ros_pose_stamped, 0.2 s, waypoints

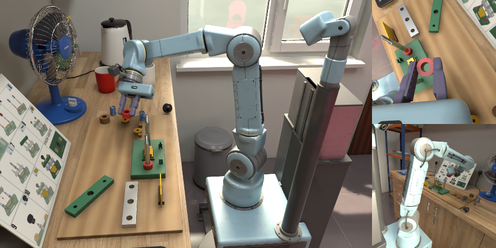R 470 38 163, 25 73 -63, 95 -32 1, 26. Base. Camera 358 889 664, -8 -84 -54, -100 8 1
pose: {position: {x: 0.4699, y: 0.0377, z: 0.1628}, orientation: {x: -0.734, y: -0.527, z: -0.350, w: 0.248}}
gripper: {position: 0.0261}
base: {forward: 0.0000, left: 0.0000, turn_left: 0.000}

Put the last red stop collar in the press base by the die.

pose: {position: {x: 0.4286, y: 0.0322, z: 0.1873}, orientation: {x: -0.736, y: -0.525, z: -0.350, w: 0.247}}
gripper: {position: 0.0178}
base: {forward: 0.0000, left: 0.0001, turn_left: 0.000}
